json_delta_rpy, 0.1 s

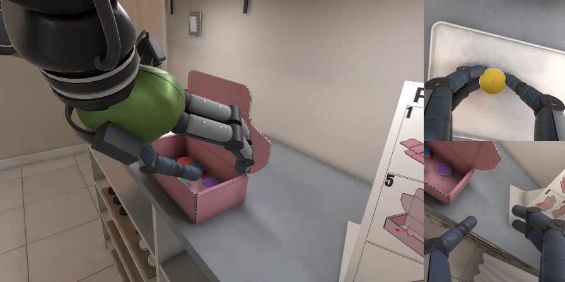R 427 -199 174, 75 -5 -66, 44 -71 55, 50, tips 0 -34 145, 12 33 147, -12 33 146. L 592 428 23, 21 4 -98, 16 -99 0, 30, tips 0 23 145, 12 -22 146, -12 -25 146. Base. Camera 277 -385 313, 56 71 -42, 80 -60 5

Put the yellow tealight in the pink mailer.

{"left": {"position": {"x": 0.0, "y": 0.0, "z": 9.9}, "grip": 0.12}}
